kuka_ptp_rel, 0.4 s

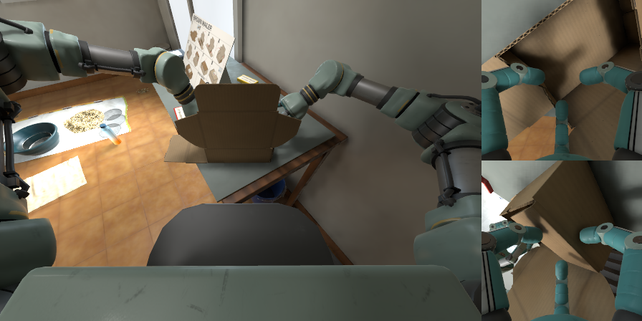R joints 85 41 -87 85 -74 79 -15, 526 -95 101, -15 71 -68, -91 -37 -19, 51, tips 0 -34 136, 28 17 136, -29 17 136. L joints 113 31 -124 97 -69 57 -60, 517 86 91, -1 -41 -91, -3 -91 41, 47, tips 0 32 132, 27 -15 133, -28 -16 132. Torso joints 290. Base. Head 0 54. Camera 98 -2 495, 59 0 -81, 0 -100 0

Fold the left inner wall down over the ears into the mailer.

R: PTP_REL {A1 11.26, A2 -15.40, A3 -15.50, A4 -6.35, A5 -12.57, A6 15.01, A7 2.84}
R: GRIP(40.8)
R: SET_thumb({thumb_x 0.0, thumb_y 3.1, thumb_z -2.5})
R: SET_index({index_x -2.8, index_y -1.7, index_z -2.4})
R: SET_middle({middle_x 3.0, middle_y -1.9, middle_z -2.5})
L: GRIP(48.1)
